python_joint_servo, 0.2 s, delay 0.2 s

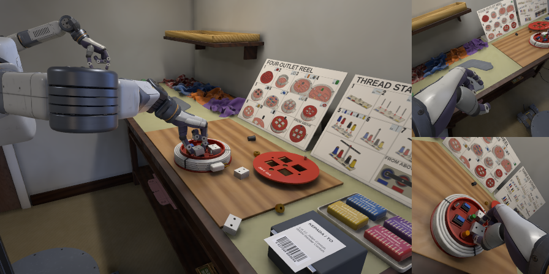R joints 103 67 -115 123 40 -65 75, 544 -306 863, 13 -13 -98, 98 -10 15, 13, tips 16 28 124, 16 66 125, 7 45 62, -10 43 56, -22 42 51. L joints 69 96 -49 116 114 -68 16, 422 360 1030, -10 -36 -93, -97 23 2, 27, tips 15 -14 124, 21 -77 125, 6 -34 76, -9 -32 67, -20 -34 61. Torso joints 589. Base. Camera 162 -966 1225, 49 78 -39, 85 -53 0
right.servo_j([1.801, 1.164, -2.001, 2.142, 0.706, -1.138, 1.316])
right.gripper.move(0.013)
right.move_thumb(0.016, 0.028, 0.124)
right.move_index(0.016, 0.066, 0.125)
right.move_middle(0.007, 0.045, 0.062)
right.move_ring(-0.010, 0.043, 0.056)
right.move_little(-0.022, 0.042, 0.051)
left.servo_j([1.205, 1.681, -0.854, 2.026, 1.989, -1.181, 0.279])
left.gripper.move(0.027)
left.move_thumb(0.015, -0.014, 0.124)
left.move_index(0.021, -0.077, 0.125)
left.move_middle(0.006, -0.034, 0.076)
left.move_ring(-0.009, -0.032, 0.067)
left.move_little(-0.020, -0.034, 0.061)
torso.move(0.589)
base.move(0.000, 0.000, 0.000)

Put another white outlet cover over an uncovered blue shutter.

right.servo_j([1.798, 1.166, -1.997, 2.122, 0.725, -1.116, 1.302])
right.gripper.move(0.000)
right.move_thumb(0.018, 0.046, 0.119)
right.move_index(0.018, 0.049, 0.119)
right.move_ring(-0.010, 0.044, 0.055)
right.move_little(-0.021, 0.042, 0.052)
left.servo_j([1.205, 1.679, -0.853, 2.025, 1.987, -1.181, 0.280])
left.move_middle(0.006, -0.034, 0.077)
left.move_little(-0.019, -0.034, 0.062)
